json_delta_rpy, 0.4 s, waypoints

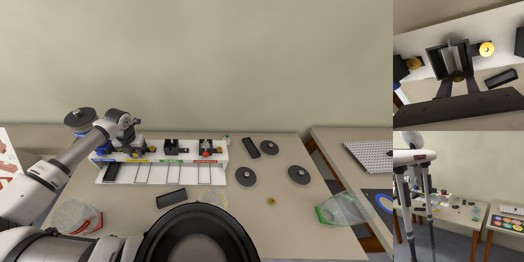R 611 280 159, 1 4 -100, 1 -100 -4, 28. Base. Head 1 49. Camera 248 1 734, 66 1 -75, 1 -100 0

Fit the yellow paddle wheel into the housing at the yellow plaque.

{"arm": {"position": {"x": -0.1, "y": -3.1, "z": -1.4}, "rotation": {"roll": -0.2, "pitch": 0.1, "yaw": -0.2}, "grip": 0.37}, "base": {"forward": -0.1, "left": 0.0, "turn_left": 0.0}}
